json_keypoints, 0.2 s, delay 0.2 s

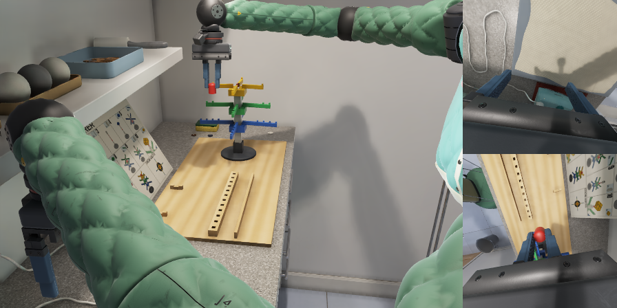R 725 -464 325, 0 14 -99, 100 -4 0, 21. L 808 303 244, 0 0 -100, 0 100 0, 110. Base. Camera 488 787 642, 13 -91 -40, -99 -14 -2
{"right": {"points": [724.7, -480.3, 443.9, 704.3, -463.0, 325.1, 745.8, -464.5, 325.0]}, "left": {"points": [808.0, 302.7, 364.2, 807.8, 367.8, 244.2, 807.8, 237.8, 244.1]}, "base": [0.0, 0.0, 0.000]}

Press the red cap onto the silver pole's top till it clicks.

{"right": {"points": [697.1, -590.9, 445.7, 687.4, -574.2, 326.8, 707.4, -574.9, 326.8]}, "left": {"points": [807.6, 302.0, 364.8, 807.3, 367.1, 244.8, 807.3, 237.1, 244.7]}}
